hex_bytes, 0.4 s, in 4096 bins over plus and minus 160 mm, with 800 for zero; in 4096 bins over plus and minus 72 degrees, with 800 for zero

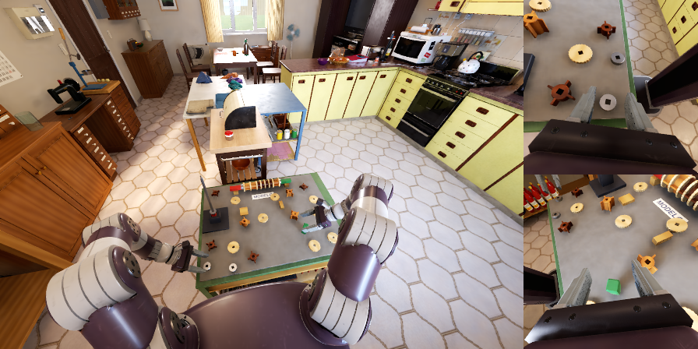R 209 772 442, -75 66 7, 9 0 100, 73. L -255 816 268, 72 70 1, 2 0 -100, 52. Base. Camera 878, 0 71 71, 100 0 0

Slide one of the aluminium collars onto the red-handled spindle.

3A774E5577C77E682B3A680480080280080080072C800800800
